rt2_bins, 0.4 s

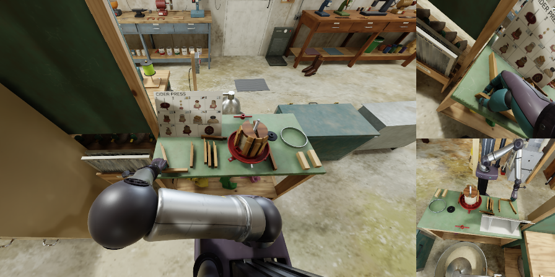R 342 417 25, 0 0 -100, 100 0 0, 0, tips 15 37 125, 16 59 126, 6 43 74, -10 40 66, -22 39 60. Base. Camera 14 154 772, 59 -2 -81, -3 -100 0

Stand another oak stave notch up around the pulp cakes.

0 128 128 134 128 128 128 254 129 136 125 130 121 125 128 128 124 128 128 124 129 129 125 128 128 128
